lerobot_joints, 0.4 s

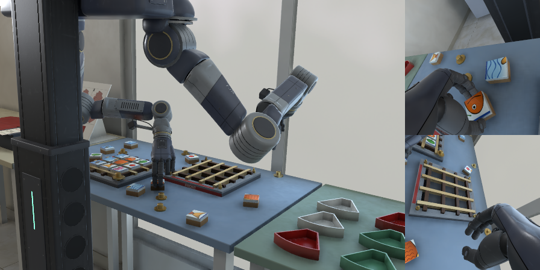R joints 76 50 -67 92 79 -88 -55, 443 -311 173, 0 0 -100, 50 87 0, 18, tips 15 30 124, 24 64 126, 7 64 125, -10 40 66, -22 39 60. L joints 36 38 -95 90 75 -80 -82, 273 3 28, 0 0 -100, 73 68 0, 42, tips 15 -18 124, 24 -75 125, 7 -75 125, -10 -40 65, -21 -39 59. Torso joints 651. Base. Camera -691 -883 491, 78 58 -23, 60 -80 2
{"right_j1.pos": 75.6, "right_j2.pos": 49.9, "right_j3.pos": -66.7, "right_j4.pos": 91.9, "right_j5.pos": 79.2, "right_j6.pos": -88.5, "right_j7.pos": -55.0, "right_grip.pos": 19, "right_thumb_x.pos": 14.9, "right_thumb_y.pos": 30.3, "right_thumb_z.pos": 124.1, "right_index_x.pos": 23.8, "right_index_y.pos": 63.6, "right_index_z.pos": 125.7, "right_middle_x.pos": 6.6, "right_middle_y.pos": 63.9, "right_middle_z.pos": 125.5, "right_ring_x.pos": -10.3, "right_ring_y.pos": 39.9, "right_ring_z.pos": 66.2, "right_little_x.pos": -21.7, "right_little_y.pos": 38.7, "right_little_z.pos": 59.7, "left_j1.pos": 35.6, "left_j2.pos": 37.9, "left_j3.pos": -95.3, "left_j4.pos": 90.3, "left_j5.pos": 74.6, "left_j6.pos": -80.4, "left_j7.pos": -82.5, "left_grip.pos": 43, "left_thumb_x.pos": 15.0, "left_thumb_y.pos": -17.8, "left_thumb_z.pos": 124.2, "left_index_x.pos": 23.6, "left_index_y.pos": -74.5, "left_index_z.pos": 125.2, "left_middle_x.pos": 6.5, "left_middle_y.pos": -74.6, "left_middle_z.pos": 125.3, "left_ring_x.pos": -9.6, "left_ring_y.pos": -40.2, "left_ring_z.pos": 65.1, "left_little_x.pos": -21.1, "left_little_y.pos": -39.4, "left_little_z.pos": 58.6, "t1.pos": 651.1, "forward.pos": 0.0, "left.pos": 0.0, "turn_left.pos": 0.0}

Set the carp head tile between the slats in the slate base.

{"right_j1.pos": 75.6, "right_j2.pos": 49.9, "right_j3.pos": -66.7, "right_j4.pos": 91.9, "right_j5.pos": 79.2, "right_j6.pos": -88.5, "right_j7.pos": -55.0, "right_grip.pos": 19, "right_thumb_x.pos": 15.0, "right_thumb_y.pos": 30.8, "right_thumb_z.pos": 124.5, "right_index_x.pos": 23.8, "right_index_y.pos": 63.7, "right_index_z.pos": 125.7, "right_middle_x.pos": 6.7, "right_middle_y.pos": 64.1, "right_middle_z.pos": 125.5, "right_ring_x.pos": -10.3, "right_ring_y.pos": 39.9, "right_ring_z.pos": 66.0, "right_little_x.pos": -21.5, "right_little_y.pos": 38.6, "right_little_z.pos": 59.8, "left_j1.pos": 34.7, "left_j2.pos": 39.8, "left_j3.pos": -92.7, "left_j4.pos": 93.7, "left_j5.pos": 76.1, "left_j6.pos": -83.2, "left_j7.pos": -79.2, "left_grip.pos": 27, "left_thumb_x.pos": 15.9, "left_thumb_y.pos": -26.7, "left_thumb_z.pos": 123.2, "left_index_x.pos": 23.6, "left_index_y.pos": -70.5, "left_index_z.pos": 125.2, "left_middle_x.pos": 6.6, "left_middle_y.pos": -69.6, "left_middle_z.pos": 124.3, "left_ring_x.pos": -9.6, "left_ring_y.pos": -40.2, "left_ring_z.pos": 60.8, "left_little_x.pos": -20.1, "left_little_y.pos": -39.4, "left_little_z.pos": 55.6, "t1.pos": 651.1, "forward.pos": 0.0, "left.pos": 0.1, "turn_left.pos": 0.0}
